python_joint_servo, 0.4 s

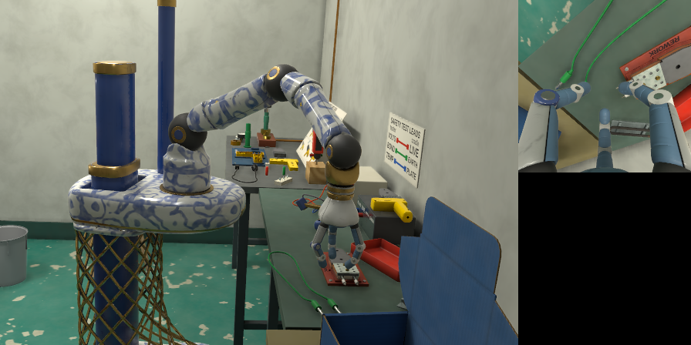R joints 12 56 -43 75 40 65 -102, 515 -336 88, 1 1 -100, 75 66 2, 48, tips 0 -32 147, 27 16 146, -28 16 147. Torso joints 528. Base. Camera 518 -1493 573, -16 96 -25, 98 17 5
arm.servo_j([0.218, 0.975, -0.759, 1.310, 0.701, 1.129, -1.777])
arm.gripper.move(0.048)
arm.move_thumb(0.000, -0.032, 0.147)
arm.move_index(0.027, 0.016, 0.146)
arm.move_middle(-0.028, 0.016, 0.147)
torso.move(0.528)
base.move(0.000, 0.000, 0.000)

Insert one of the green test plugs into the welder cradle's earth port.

arm.servo_j([0.376, 1.135, -0.726, 1.065, 0.729, 1.174, -1.686])
